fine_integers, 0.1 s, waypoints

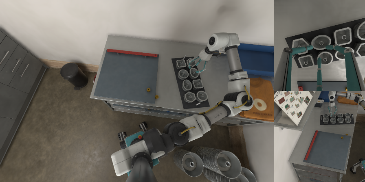R 411 -655 97, 0 0 -100, -49 87 0, 54, tips 0 -34 199, 28 17 200, -29 17 200. Base. Camera 116 -34 913, 33 -13 -93, -38 -92 -1
41093,-65505,9669,-7977,30370,48,5353,0,-3357,19936,2826,1675,19973,-2854,1671,19969,0,0,0

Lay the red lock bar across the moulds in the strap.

41253,-65377,9692,-8077,30348,57,5504,0,-3412,19932,2899,1734,19966,-2925,1731,19960,-25,64,-4
